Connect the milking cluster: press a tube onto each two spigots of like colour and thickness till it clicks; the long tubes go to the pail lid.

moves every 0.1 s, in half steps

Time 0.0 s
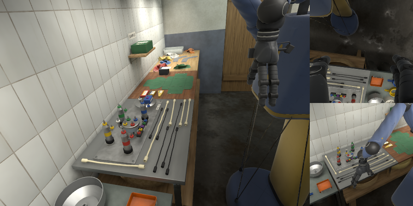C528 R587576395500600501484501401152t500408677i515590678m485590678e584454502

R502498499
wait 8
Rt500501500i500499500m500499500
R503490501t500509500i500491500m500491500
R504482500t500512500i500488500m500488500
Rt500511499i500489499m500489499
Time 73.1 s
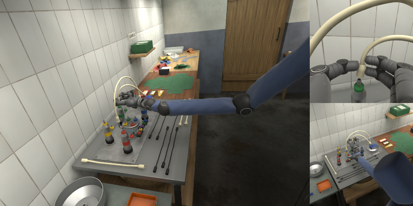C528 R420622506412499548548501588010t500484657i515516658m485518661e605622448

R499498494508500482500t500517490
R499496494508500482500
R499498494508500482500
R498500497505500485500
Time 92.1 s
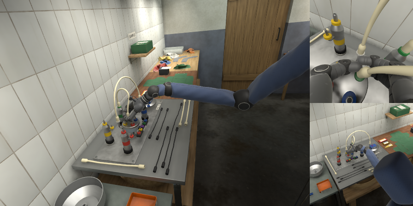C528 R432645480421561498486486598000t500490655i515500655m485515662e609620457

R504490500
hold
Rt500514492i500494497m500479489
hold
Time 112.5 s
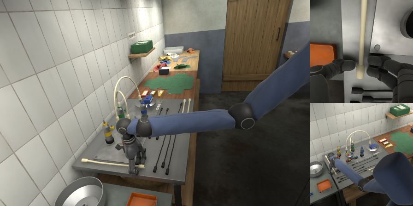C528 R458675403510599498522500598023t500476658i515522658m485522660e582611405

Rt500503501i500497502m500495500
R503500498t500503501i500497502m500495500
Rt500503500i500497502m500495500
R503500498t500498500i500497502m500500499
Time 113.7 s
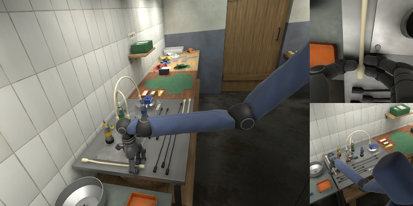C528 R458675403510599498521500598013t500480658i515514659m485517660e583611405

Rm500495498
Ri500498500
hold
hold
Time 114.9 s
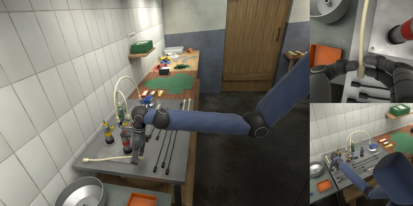C528 R457658404475597499511504599009t500483658i515513659m485517661e599624406

R487420514499492542500t500512493i500490495m500487494
R483420519505492541500
R479422524514490540500
R474430531522488538500
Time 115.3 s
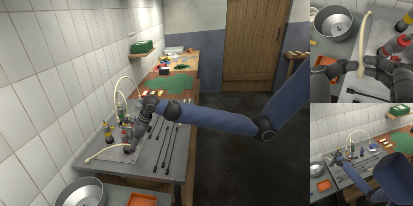C528 R452642408449586501503501600009t500483658i515512659m485516660e608630406

R472438532527486535500
R469444534530486536500e520506592
R470452536528488537500
R471458537524490539500
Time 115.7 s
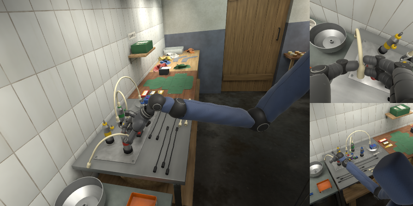C528 R445631416429569511496480598009t500483657i515512659m485516660e612632425

R468460537522492538500
R465464540517494538500
R463466544514494540500e518496552
R461470550509496541500e517496541
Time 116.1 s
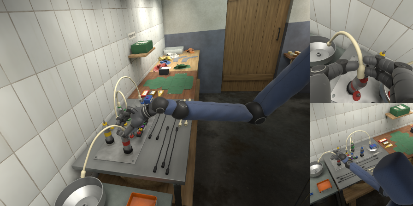C528 R436624425412546515499468595008t500483657i515512659m485516660e616631439

R459474553506496538500e510496529
R456478555500496537500e501496518
R451480560496498537500e491492512
R447482565490500535500e480488505
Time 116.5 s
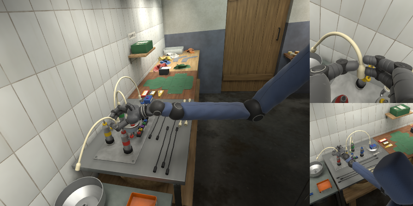C528 R427620435404525513505468595009t500483658i515512659m485517661e617630444

R444486567484500532500e468482500
R444492567478500526500e459478496
R443496562477500520500
R451504551475498509500
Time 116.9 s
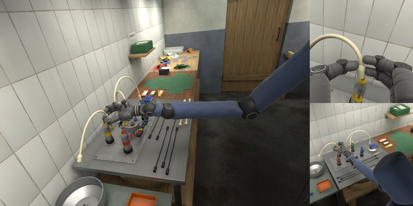C528 R413618450401508511509485598009t500483658i515511659m485517661e610626443

R459508542474498503500
R472512527478498498500
R483514514484498496500
R494506506491498496500t500511494i500492496
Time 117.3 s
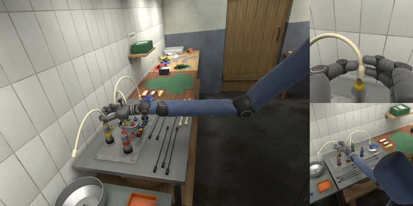C528 R407622456401510508507499600009t500483658i515511659m485517661e603622442

Rt500510495i500493497m500488494
R503496498499500498500t500507497i500496498m500491496
hold
Rt500508496i500495497m500490495
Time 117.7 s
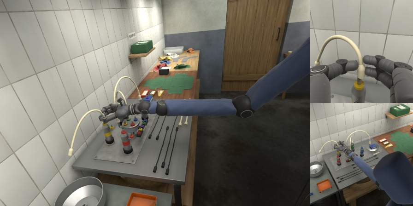C528 R407622456401512507507500600010t500482658i515512660m485517661e603621442

Rt500510495i500494496m500489494
Ri500493496m500488494
Rt500507497i500496498m500491496
Rt500506497
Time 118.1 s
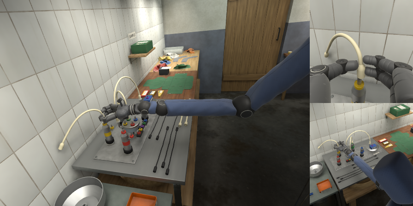C528 R407622456401512507507500600010t500482659i515512660m485517661e602621442

hold
hold
hold
hold
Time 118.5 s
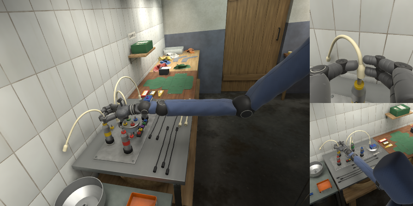C528 R407622456401512507507499600010t500482659i515512660m485517661e602621442

R501496497499500503500t500509496i500495497m500490495
R501500497496500505500i500494497
R502504496494500506500t500509495m500489495
R502504496494500506500
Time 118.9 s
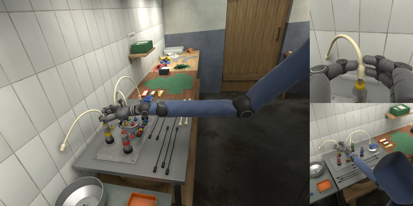C528 R406623455401509507507503600010t500482658i515512660m485517661e602622441

R501504497496500505500
R501504497497500502500
R502506496
R503504498
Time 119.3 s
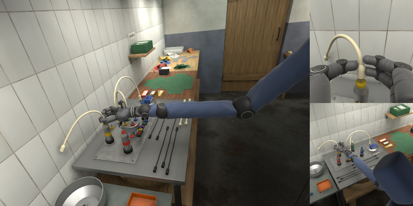C528 R406625455401508507507505600010t500482658i515512660m485517661e602622440

R503506498
R503506498
R503508498
R502510499t500510495i500493496
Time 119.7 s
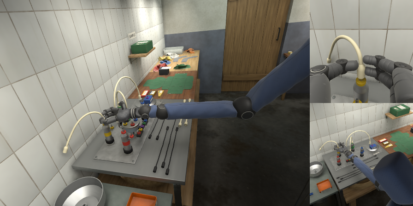C528 R406626455401508507507505600010t500482658i515512660m485517661e602622440

R501514497t500512494i500492496m500487494
R502516499t500514492i500490494m500485492
R503518498t500515491i500489493m500484491
R503516498t500517490i500488493m500482491
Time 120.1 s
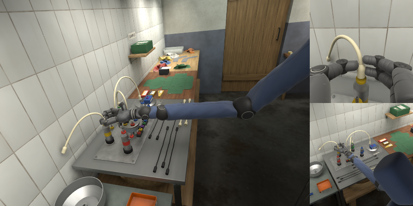C528 R406628455401508507507505600009t500483658i515511659m485517661e602622439

R502520499t500518489i500487492m500481490
R502524499
R502526499
R502530499
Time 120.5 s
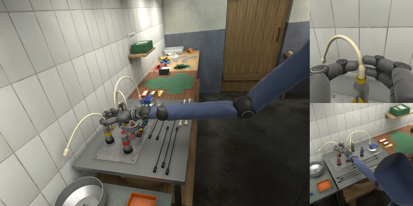C528 R406628455401508507507505600008t500483658i515510659m485517661e601622439

R502532499
R502528499
R502532499e499498505
R502536499
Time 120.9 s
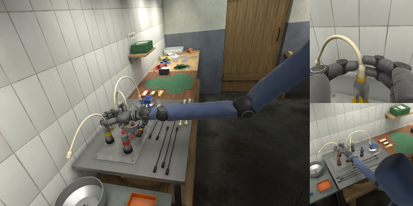C528 R406629455401507507507505600008t500483657i515510659m485517661e601621439

R502540499
R502544499
R502500499
hold
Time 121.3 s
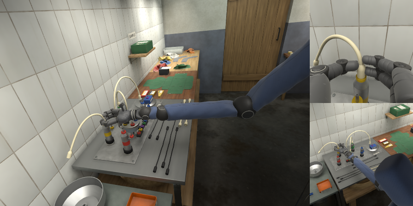C528 R406629455401509507507505600008t500483657i515510659m485517661e601621439

hold
hold
R502502499
hold
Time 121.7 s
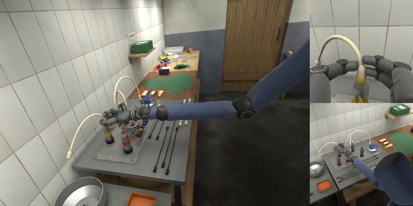C528 R406629455401508507507505600008t500483657i515510658m485517661e602622439

R503498498
R503494498
R502490499
hold
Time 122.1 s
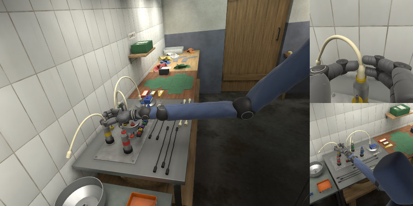C528 R406629455401509507507505600008t500483657i515510658m485517661e602622439

hold
hold
hold
hold
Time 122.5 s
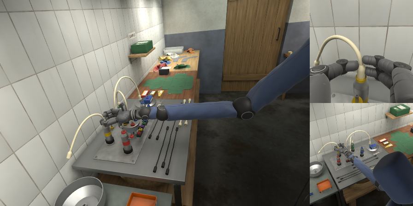C528 R406629455401508507507505600008t500483657i515510658m485517661e602622439

hold
hold
hold
hold
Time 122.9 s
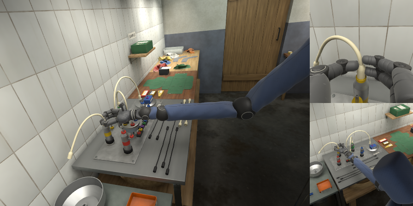C528 R406629455401508507507505600008t500483657i515510658m485517661e603622439

hold
hold
hold
hold
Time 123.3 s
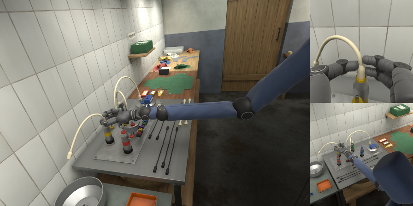C528 R406629455401508507507505600008t500483657i515510658m485517661e603623439

hold
hold
hold
hold
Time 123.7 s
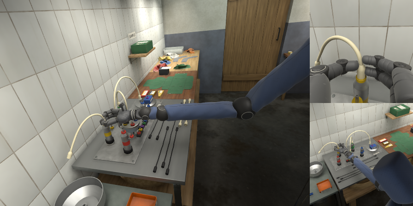C528 R406629455401508507507505600008t500483657i515510658m485517661e603623439

hold
hold
hold
hold
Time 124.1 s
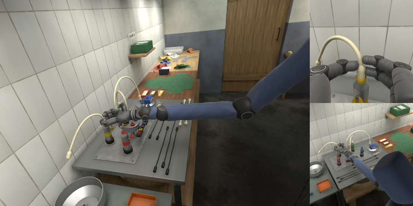C528 R406629455401508507507505600008t500483657i515510658m485517661e603623439

hold
hold
hold
hold
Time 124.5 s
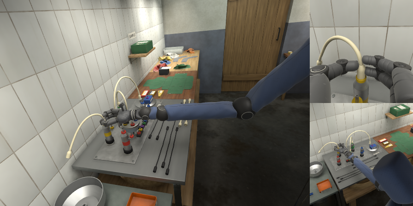C528 R406629455401508507507505600008t500483657i515510658m485517661e603623439

hold
hold
R503494498
hold
hold
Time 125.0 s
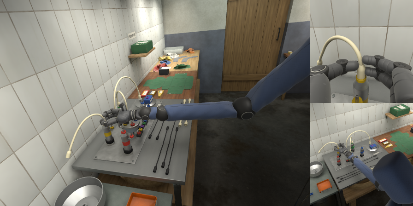C528 R406629455401508507507505600008t500483658i515510658m485517661e603623439

hold
hold
hold
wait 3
Rt500515492i500491495m500484492
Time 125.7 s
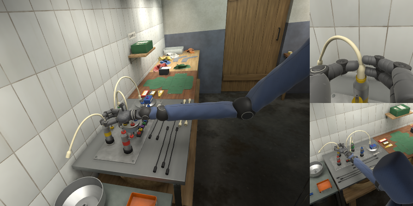C528 R406629455401508507507505600008t500483658i515510658m485517661e603622439

R503492498t500505497i500501499m500494496
Rt500493501i500512501m500505498
Rt500490502i500514501m500508499
Rt500489502i500513501m500508499
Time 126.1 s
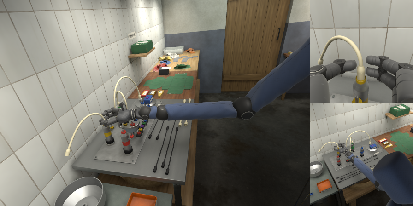C528 R406628455401508507507505600024t500476659i515522659m485523660e603622440

Rt500495500i500506501
Rm500502500
hold
R503496498t500501500m500499500
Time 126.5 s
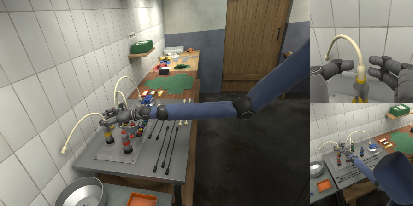C528 R406628455401508507507505600031t500473658i515526660m485526660e602622440

R503494498
R506492499
R508490498
R514490497
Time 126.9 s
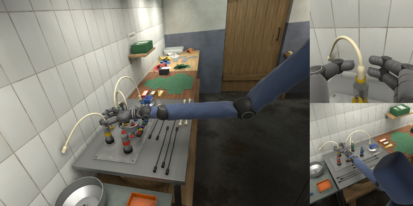C528 R407627455401508507507505600030t500473659i515526660m485525660e603623440

R519486496
R525480495
R529476495
R529480495498498497500
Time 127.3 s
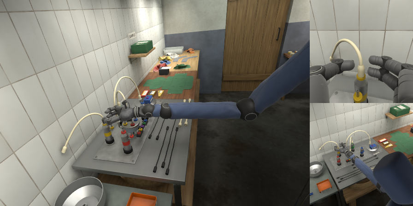C528 R412625455401509507507505600030t500473659i515526660m485525660e607625440

R524482493492494491500
R520482486484492484500
R517486474478490478500t500499500i500501500m500501500
R513488458477492472500t500497500i500503500m500503500
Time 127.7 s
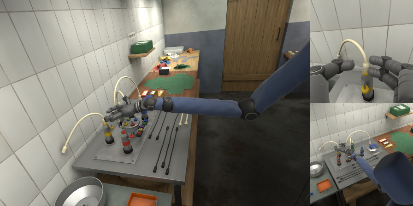C528 R416623451402522499503517599030t500473659i515526660m485526660e609626441

R507490448475494468500t500499500i500501500m500501500e467482487
R496492436477502467500t500495500i500505500m500505500e453478469
R486494432479508468500t500499500i500501500m500501500e443476452
R480502424481516471500t500495500i500505500m500505500e443474440
